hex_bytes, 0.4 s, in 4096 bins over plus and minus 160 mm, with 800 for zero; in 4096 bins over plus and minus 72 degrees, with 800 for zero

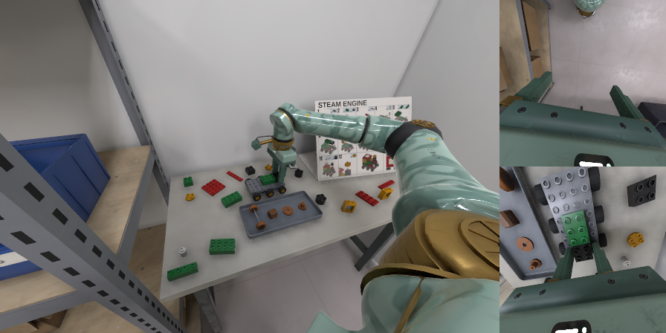R 102 381 469, 0 100 0, -34 0 94, 36. L -402 279 -333, 1 100 0, 20 0 -98, 110. Base. Head -42 36. Camera 430, 0 59 81, 100 0 0

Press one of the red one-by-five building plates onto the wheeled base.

8017FC77C800800800967800800800800800800000800800800800800
